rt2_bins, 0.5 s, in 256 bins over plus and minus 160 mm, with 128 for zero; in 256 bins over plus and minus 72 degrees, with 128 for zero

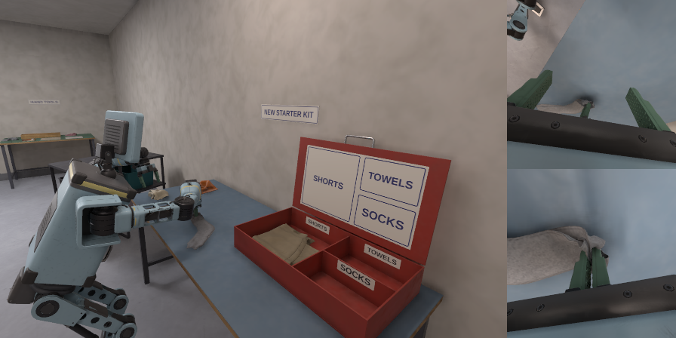R 583 74 864, 14 12 -98, -3 99 12, 5. L 398 337 1033, 15 -28 -95, 88 47 1, 110. Base. Camera -1 -1330 1561, 57 78 -26, 81 -59 1

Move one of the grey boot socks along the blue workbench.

0 127 118 133 159 129 132 255 128 128 128 128 128 128 0 128 128 128
